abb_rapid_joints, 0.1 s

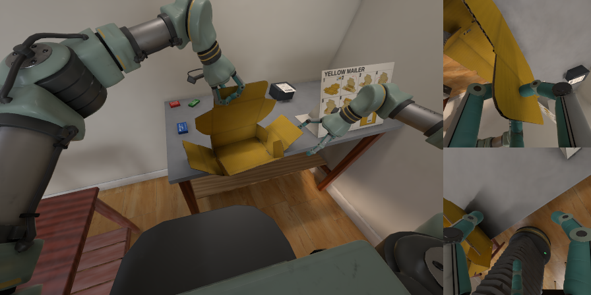R joints 77 83 -76 93 -102 87 -41, 455 -488 65, 25 30 -92, -88 -34 -34, 126, tips 0 -71 147, 61 35 147, -62 36 146. L joints 107 -1 -87 62 -96 90 47, 551 -159 245, 8 -43 -90, 99 16 0, 1, tips 0 12 131, 6 -4 129, -5 -4 129. Torso joints 268. Base. Camera 102 -20 504, 67 -15 -73, -22 -97 0
T_ROB_R: MoveAbsJ [76.9,82.7,-76.4,92.9,-102.1,87.4,-40.6], vmax, fine, tool0;
T_ROB_R: g_MoveTo 125.9;
T_ROB_R: Set_thumb [0.0,-70.8,146.9];
T_ROB_R: Set_index [61.3,35.2,146.9];
T_ROB_R: Set_middle [-61.7,35.8,146.5];
T_ROB_L: MoveAbsJ [107.1,-1.2,-86.7,61.9,-95.8,89.6,47.5], vmax, fine, tool0;
T_ROB_L: g_MoveTo 1.3;
T_ROB_L: Set_thumb [0.0,11.9,130.6];
T_ROB_L: Set_index [6.4,-3.6,129.0];
T_ROB_L: Set_middle [-5.4,-3.9,128.7];
Set_torso [268.1];
Set_base [0.0,0.0,0.0];

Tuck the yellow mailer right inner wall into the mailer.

T_ROB_R: MoveAbsJ [75.8,84.3,-75.9,96.6,-100.5,82.7,-37.5], vmax, fine, tool0;
T_ROB_R: g_MoveTo 125.8;
T_ROB_R: Set_index [61.4,35.2,146.8];
T_ROB_R: Set_middle [-61.7,36.0,146.5];
T_ROB_L: MoveAbsJ [106.6,-1.3,-86.8,61.9,-95.8,89.5,47.6], vmax, fine, tool0;
T_ROB_L: g_MoveTo 3.6;
T_ROB_L: Set_thumb [0.0,-3.3,118.6];
T_ROB_L: Set_index [-10.6,6.1,112.9];
T_ROB_L: Set_middle [11.4,6.6,112.4];
